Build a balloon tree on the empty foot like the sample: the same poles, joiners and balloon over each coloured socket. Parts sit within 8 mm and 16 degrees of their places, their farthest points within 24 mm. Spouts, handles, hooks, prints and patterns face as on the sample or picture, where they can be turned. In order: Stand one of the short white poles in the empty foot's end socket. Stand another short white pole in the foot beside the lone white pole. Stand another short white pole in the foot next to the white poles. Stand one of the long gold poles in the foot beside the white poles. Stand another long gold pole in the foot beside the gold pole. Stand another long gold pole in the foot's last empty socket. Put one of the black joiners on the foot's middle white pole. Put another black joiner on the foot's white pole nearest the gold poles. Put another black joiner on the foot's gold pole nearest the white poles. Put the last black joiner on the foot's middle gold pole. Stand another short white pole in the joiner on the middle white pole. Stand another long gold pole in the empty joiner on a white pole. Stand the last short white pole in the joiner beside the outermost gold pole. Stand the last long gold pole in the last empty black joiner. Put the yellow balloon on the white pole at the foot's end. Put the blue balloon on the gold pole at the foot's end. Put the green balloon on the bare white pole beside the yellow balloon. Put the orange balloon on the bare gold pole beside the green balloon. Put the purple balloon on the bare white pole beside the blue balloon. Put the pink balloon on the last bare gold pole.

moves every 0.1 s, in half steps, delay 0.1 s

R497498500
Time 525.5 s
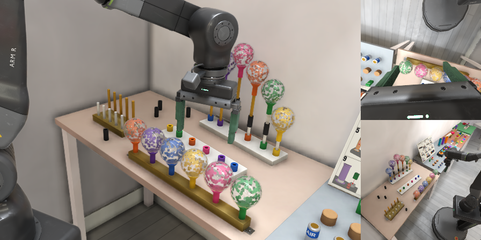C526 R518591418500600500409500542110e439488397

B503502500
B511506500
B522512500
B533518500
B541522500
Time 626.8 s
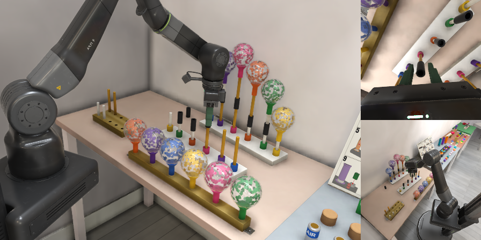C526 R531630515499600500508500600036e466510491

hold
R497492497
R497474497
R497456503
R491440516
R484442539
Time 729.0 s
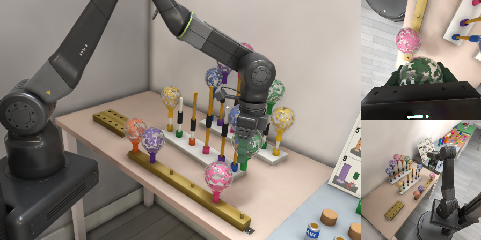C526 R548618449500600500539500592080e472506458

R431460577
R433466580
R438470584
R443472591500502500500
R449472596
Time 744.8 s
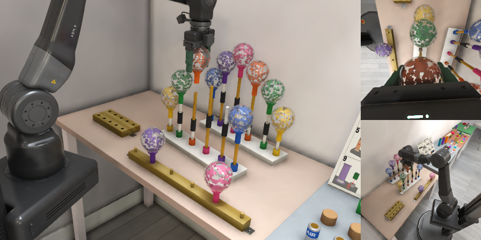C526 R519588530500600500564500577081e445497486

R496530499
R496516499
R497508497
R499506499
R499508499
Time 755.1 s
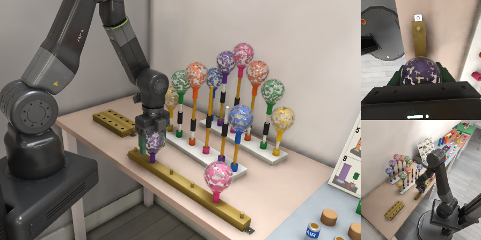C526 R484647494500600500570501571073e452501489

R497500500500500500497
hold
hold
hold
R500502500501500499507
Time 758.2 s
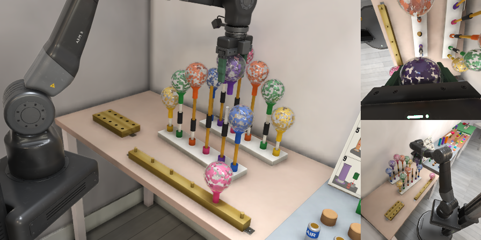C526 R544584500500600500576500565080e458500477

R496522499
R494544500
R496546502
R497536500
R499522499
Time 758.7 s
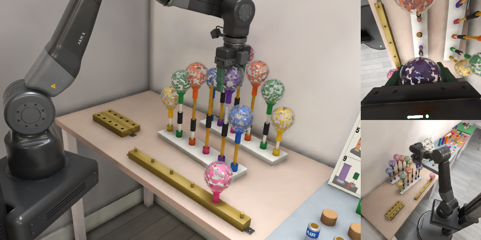C526 R543592500500600500576500565080e459501478

R497512497
R496508499
R497506500
R497508500
R497512500
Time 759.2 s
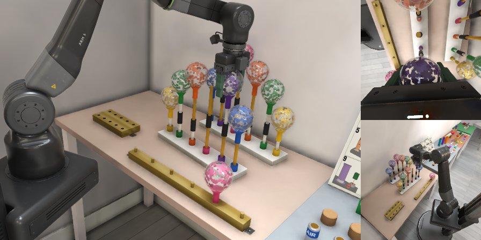C526 R543597500500600499576500565080e461502478

R497514500
R496516499
R496514499
R497512497
R499510499
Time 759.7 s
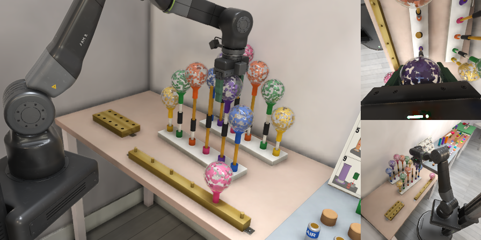C526 R543601500500600500576500565080e462503479

R497512500
R497512500
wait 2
R497506500
R497500500
hold
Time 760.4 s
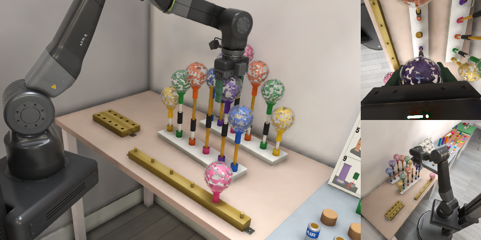C526 R543601500500600500576500565080e462503479

hold
R497502500
R497506500500502500521
hold
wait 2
R499496499
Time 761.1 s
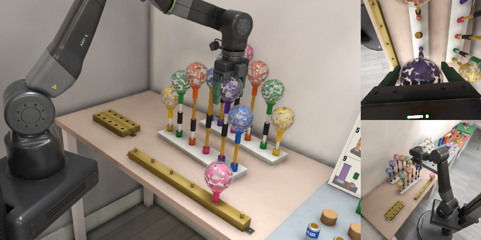C526 R543602500500600499577501564101e462503479

R499482499
R499462499
R496438499
R498426493
R518448465500510500500
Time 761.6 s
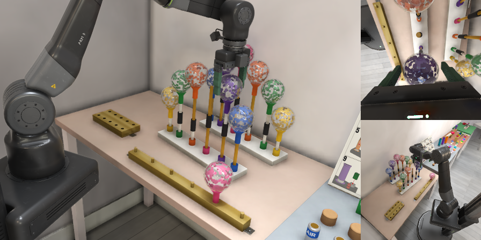C526 R543592500500600500577500564101e460501478

R533486433501520501503
R524520414501522501500
R502536405501518499505
R485546406500512497500
R477552409499506499500
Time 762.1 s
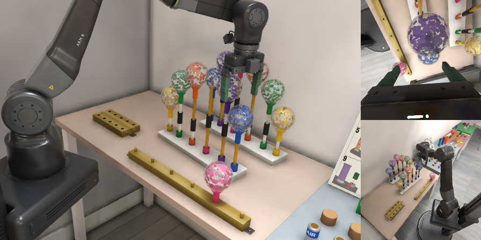C526 R548594480500600501586500551106e462501470

R473560416
R470566422500500500504
R466570430500496500500
R464574435500494500500
R463580440500492500500
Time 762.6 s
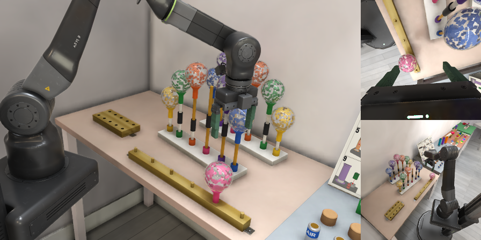C526 R540612458500600501586500552110e463500462

R464582444499490499500
R469586454499492499500
R477588466500494500500
R486582482499496501500
R494572495
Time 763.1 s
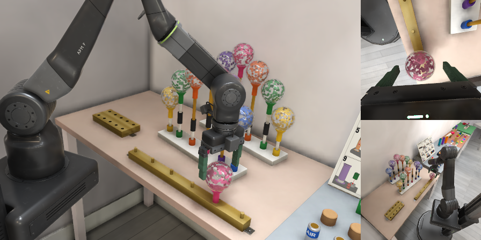C526 R533636445500600501582500558110e472506457

R499554501
R499534501
R500516500
hold
hold
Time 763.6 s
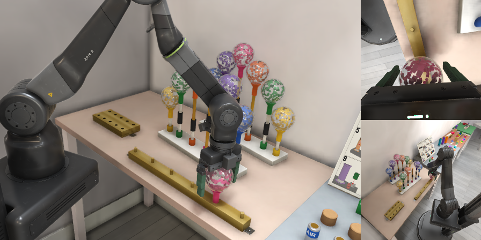C526 R533647445499600500582501558110e480513457

hold
R497498500
R497498500500500500497
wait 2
R499498501501500499497
hold
R499500499500500500497
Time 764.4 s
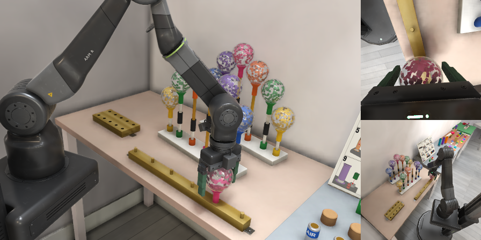C526 R533647445499600500582500558103e480513457

R499500499
R497498500500500500497
R497498500
R499500501500500500497
hold
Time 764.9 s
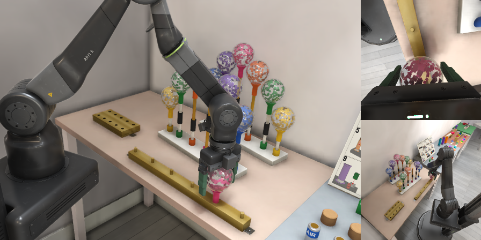C526 R532647445500600501582500558097e480513457

R499498499499500499497
hold
R497498500500500500497
hold
R499500501500500500497
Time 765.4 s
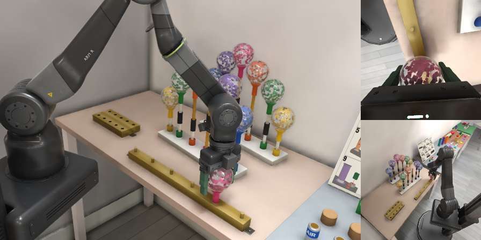C526 R533647445500600500582500558088e480513457

hold
R500498500500500500497
R499498499
R497498500500500500497
hold
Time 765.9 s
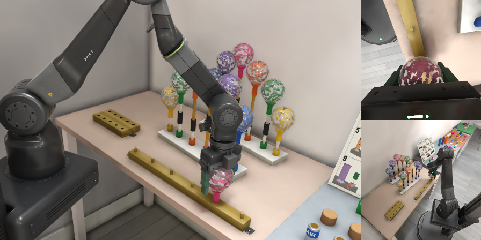C526 R533647445500600500582500558082e480513457

R497498500500500500497
hold
R499500499500500500497
hold
R499498501500500500497
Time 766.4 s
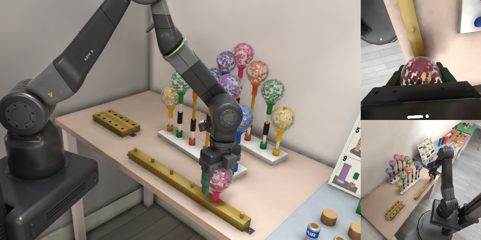C526 R533647445500600500582500558076e480513457

hold
R497500500501500499497
R499500499
R499498499500500500497
hold
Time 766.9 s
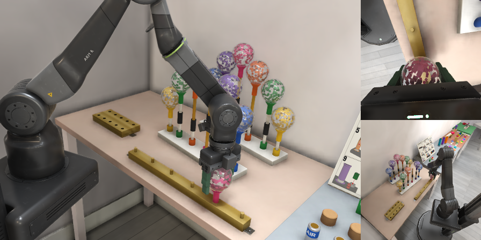C526 R533647445500600501582500558074e480513457

R499500501
R499500501500500500497
hold
hold
R497500500500500500497
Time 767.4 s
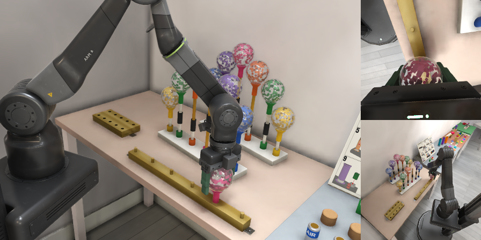C526 R533647445499600500581500558079e480513457

R497500500500500500507
R497500500500500500507
R497498500
R497486500
R500468500500500500507
R499452501
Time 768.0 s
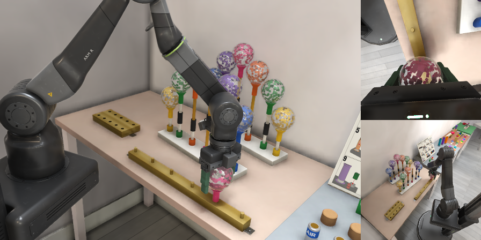C526 R532645445499600500581500558081e479512457

R496440507
R489428528500502500500
R483420546
R477416555500502500500
R476418557500502500500
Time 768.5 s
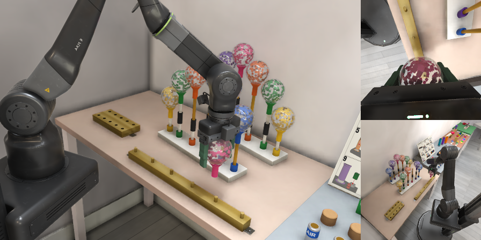C526 R530626452500600500582500557081e467503459

R478418558500502500500
R478418558500504500500
R479418559
R479418559501502501500
R481418561501502501500
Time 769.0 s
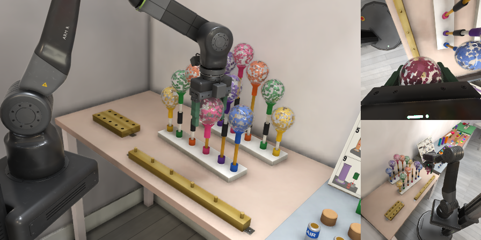C526 R525606467500600500583500555081e449493463

R482420562500504500500
R487422566
R491426570500502500500
R500434575501502501500
R512442583501502501500
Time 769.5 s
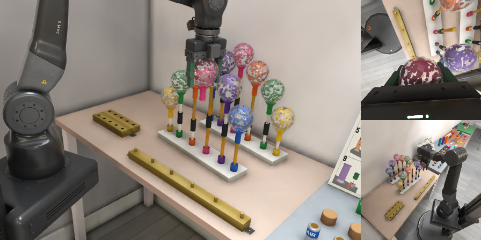C526 R521582487500600500585500553081e438489466

R523454588500504500500
R529464588
R531472582
R531482571
R522498547501502499500
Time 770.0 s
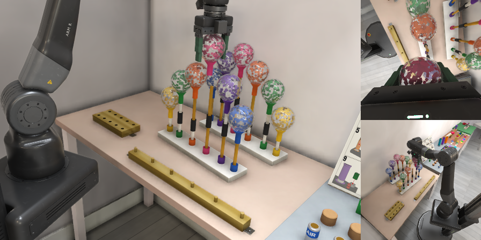C526 R529571510499600499586501551081e444493475

R513508525
R503506508
hold
hold
hold
